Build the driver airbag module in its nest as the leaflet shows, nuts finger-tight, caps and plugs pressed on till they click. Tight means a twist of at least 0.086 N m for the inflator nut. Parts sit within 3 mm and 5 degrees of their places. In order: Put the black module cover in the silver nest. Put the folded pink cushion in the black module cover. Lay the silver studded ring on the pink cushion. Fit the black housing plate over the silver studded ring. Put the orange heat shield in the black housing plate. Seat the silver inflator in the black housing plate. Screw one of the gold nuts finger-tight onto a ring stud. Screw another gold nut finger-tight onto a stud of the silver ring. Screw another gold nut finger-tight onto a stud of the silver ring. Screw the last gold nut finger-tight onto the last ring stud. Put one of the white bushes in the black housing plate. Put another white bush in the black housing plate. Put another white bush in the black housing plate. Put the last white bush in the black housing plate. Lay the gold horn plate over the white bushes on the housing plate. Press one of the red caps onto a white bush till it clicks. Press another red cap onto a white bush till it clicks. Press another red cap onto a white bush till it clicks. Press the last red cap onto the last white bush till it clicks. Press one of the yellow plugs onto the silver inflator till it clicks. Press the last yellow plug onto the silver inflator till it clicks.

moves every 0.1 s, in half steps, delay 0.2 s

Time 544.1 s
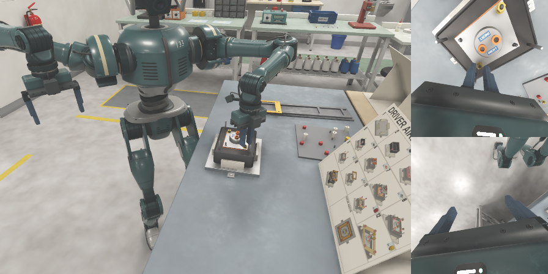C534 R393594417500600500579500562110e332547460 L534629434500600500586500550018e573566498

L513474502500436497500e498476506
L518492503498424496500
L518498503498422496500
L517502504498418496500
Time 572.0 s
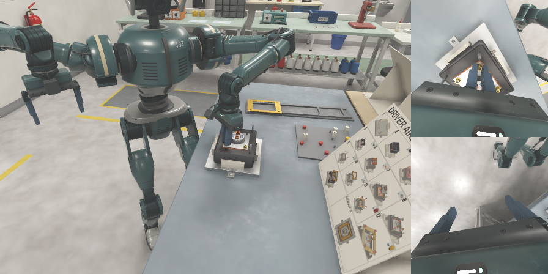C534 R392594417500600500579500562110e332547460 L518632438500600500461500592010e567558491

L500500500500620500500
L500500500500620500500
L502500501500622500500
L502500501498622499500e502504501
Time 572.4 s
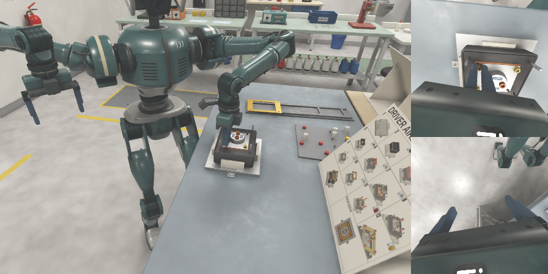C534 R392594417500600500579500562110e332547460 L518632438500600500546500589010e568560492

L502500501498622499500
L502500501500622497500
L502500501501622498500
L502500501501622498500e502504501
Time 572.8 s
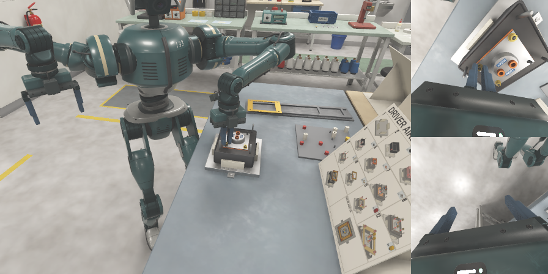C534 R392594417500600500579500562110e332547460 L518632438500600500595501532010e568562492

L502500501501594498500
L502500501500548497500
hold
L502500501500502500500
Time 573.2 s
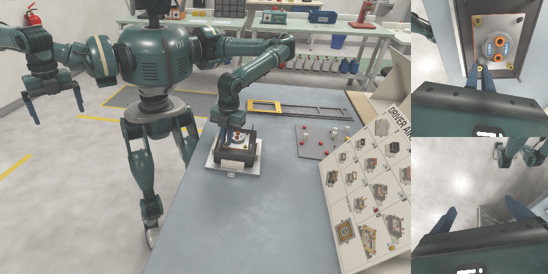C534 R392594417500600500579500562110e332547460 L518632438500600500587500450010e569563492

hold
hold
L502500501500498500510
L502500501500498500508
hold
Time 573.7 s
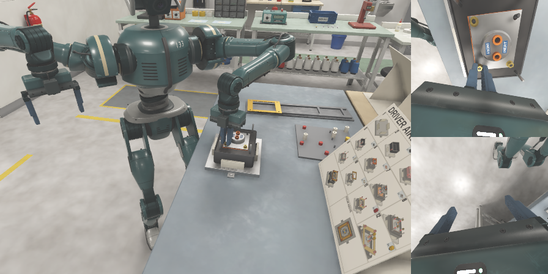C534 R392594417500600500579500562110e332547460 L518632438500600500585500448010e569563492

hold
L500500500500492500500
L500500500500452500500
L500500500500406500500e497492498
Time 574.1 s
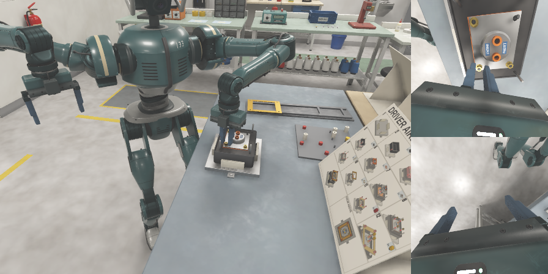C534 R393594417500600500579500562110e332547460 L518632438500600500586500448018e569563492

L500500500502384501500
L500500500502380501500
L500502500502378501500e498492499
L500502500500378500500
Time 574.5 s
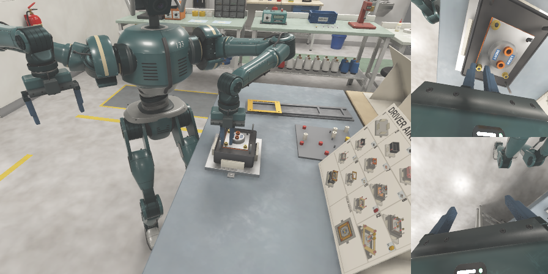C534 R392594417500600500579500562110e332547460 L518632438500600500600500500018e568562492

L498500499499378502500
L500500500499380502500
L500498500500378500500e499486502
L500500500500380500500
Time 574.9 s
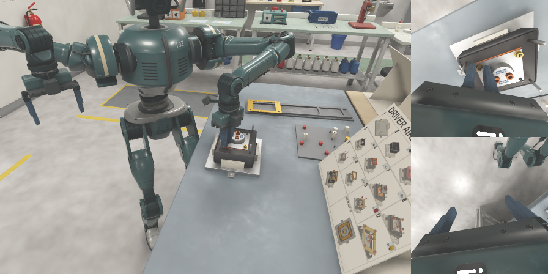C534 R392594417500600500579500562110e332547460 L518632438500600500564500577018e568561492

L498500499500380500500
L500500500500378503500
L500500500500378503500e497488500
L500500500500380500500
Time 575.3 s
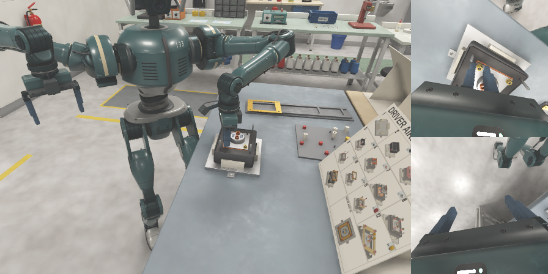C534 R392594417500600500579500562110e332547460 L518632438500600500483500598018e568559491

L500500500500380500500
L500500500500378500500
L500500500500378500500e497486500
L500500500500378500500
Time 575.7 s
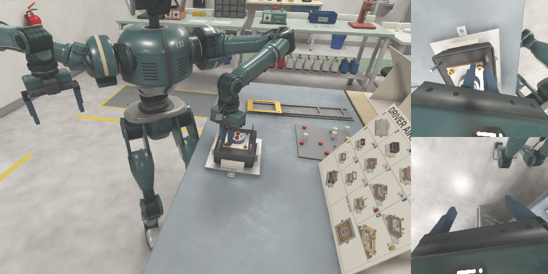C534 R392594417500600500579500562110e332547460 L518632438500600500413500550018e567557491

L500500500500378503500
L500500500500380503500e496486499
L500500500500378500500
L498500499500380500500
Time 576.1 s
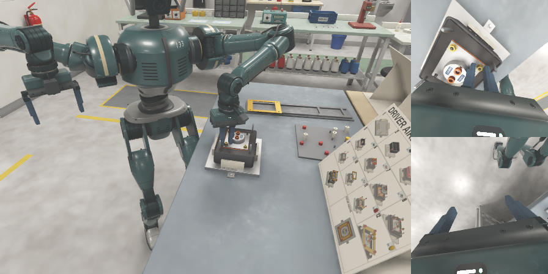C534 R392594417500600500579500562110e332547460 L518632438500600500406500466018e566555491

L497500500500378500500
L500498500502388501500
L500500500502426501500
hold
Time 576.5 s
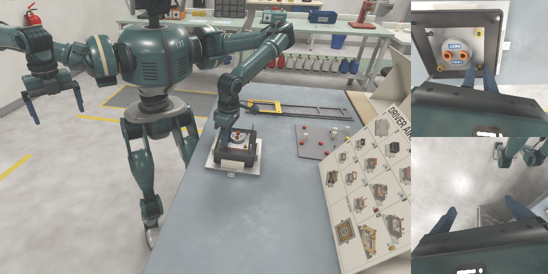C534 R392594417500600500579500562110e332547460 L518632438500600500466500406018e565552491

hold
hold
L500500500500500500482
hold
hold
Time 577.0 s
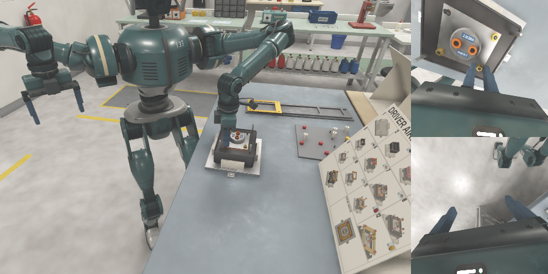C534 R393594417500600500579500562110e332547460 L518632438500600500498500400018e565552491

L500500500
hold
hold
L500500500500526500500e499494502
L500500500498572499500
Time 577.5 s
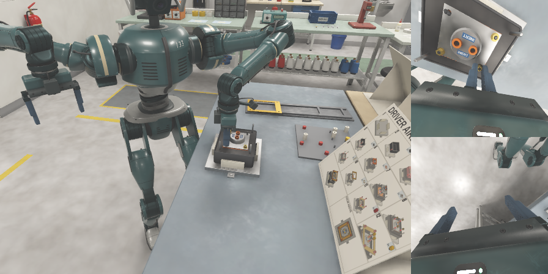C534 R392594417500600500579500562110e332547460 L518632438500600500498500400010e565552491

L500500500498608499500
L500500500500620500500
L500500500500620500500
L500500500498622499500e507508505
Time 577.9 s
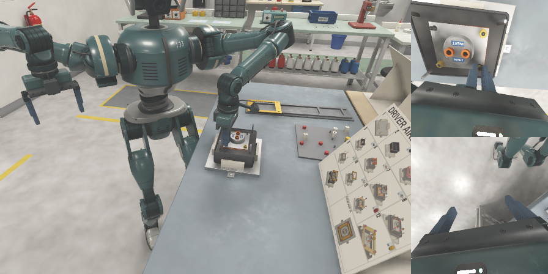C534 R392594417500600500579500562110e332547460 L518632438500600500456500410010e565552491

L500500500498622499500
L500500500498622499500
L500500500500622500500
L500500500500622500500
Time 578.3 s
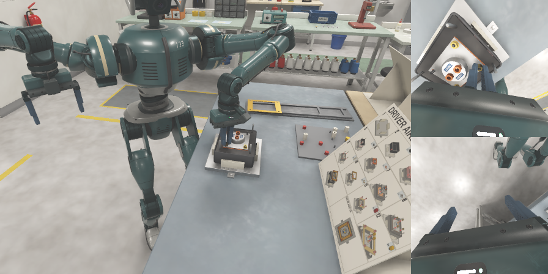C534 R392594417500600500579500562110e332547460 L518632438500600500403500476010e566555491

L500500500500622500500e502506501
L500500500498620499500
L500500500498622499500
L500500500500622497500
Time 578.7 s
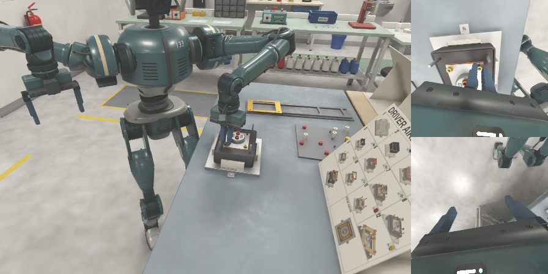C534 R393594417500600500579500562110e332547460 L518633438500600500419500559010e567558491

L500500500501622498500e501504498
L500500500500622500500
L500500500500622500500
L500500500498622499500
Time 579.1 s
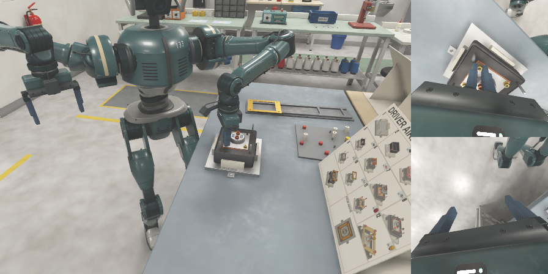C534 R392594417500600500579500562110e332547460 L518633438500600500493500600010e568560491

L502500501498620499500e500506500
L502500501501620498500
L502500501501622498500
L502500501498622499500e500504500
